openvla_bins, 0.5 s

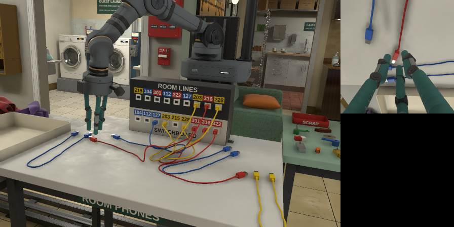R -269 51 1066, -14 92 36, 35 38 -86, 30. Base. Camera 396, 5 -96 -26

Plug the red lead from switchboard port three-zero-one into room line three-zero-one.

128 138 130 128 114 122 59 128 128 128
